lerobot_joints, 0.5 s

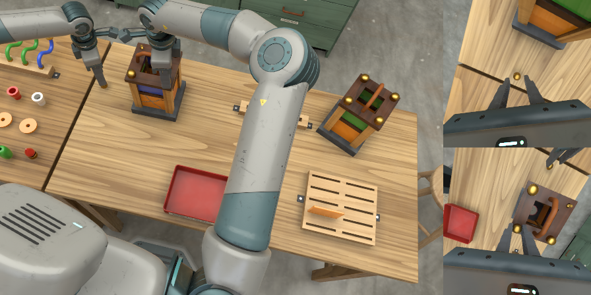R joints 118 6 -120 87 -59 68 143, 616 24 209, 0 0 -100, 97 24 0, 24. L joints 95 40 -110 88 95 -73 -10, 668 278 58, 0 0 -100, -84 -55 0, 40. Torso joints 700. Base. Camera 74 -196 1053, 41 2 -91, 22 -97 8
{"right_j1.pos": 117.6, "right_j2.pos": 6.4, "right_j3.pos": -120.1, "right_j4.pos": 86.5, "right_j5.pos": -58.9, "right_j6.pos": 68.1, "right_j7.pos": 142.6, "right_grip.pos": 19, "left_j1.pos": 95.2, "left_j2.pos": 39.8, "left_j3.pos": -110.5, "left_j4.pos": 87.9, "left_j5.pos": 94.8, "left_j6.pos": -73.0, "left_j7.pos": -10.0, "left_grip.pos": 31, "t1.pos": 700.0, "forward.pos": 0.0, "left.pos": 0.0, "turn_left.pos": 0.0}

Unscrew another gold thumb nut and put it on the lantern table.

{"right_j1.pos": 111.9, "right_j2.pos": 9.1, "right_j3.pos": -111.0, "right_j4.pos": 86.5, "right_j5.pos": -66.8, "right_j6.pos": 75.2, "right_j7.pos": 79.2, "right_grip.pos": 0, "left_j1.pos": 95.3, "left_j2.pos": 39.8, "left_j3.pos": -110.5, "left_j4.pos": 88.0, "left_j5.pos": 94.8, "left_j6.pos": -73.0, "left_j7.pos": -9.9, "left_grip.pos": 31, "t1.pos": 699.9, "forward.pos": 0.0, "left.pos": 0.0, "turn_left.pos": 0.0}
